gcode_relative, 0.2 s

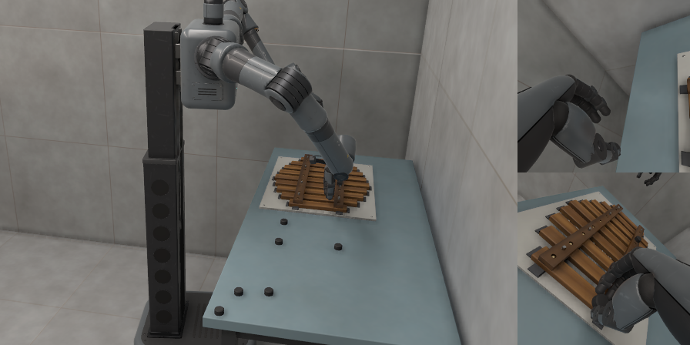R 447 -142 81, 0 0 -100, 5 100 0, 17, tips 17 31 124, 25 64 124, 6 64 124, -14 43 56. L 432 433 163, 0 -1 -100, -86 -50 1, 40, tips 17 -18 124, 26 -75 124, 6 -75 125, -13 -40 66. Base. Camera 188 -1777 814, 1 93 -38, 100 0 4

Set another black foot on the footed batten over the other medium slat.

T1 G91 G1 X16.9 Y46.2 Z1.8 A-0.1 B0.2 C2.9 S1.6
T2 G91 G1 X0.0 Y0.0 Z0.0 A0.0 B0.0 C0.0 S39.7
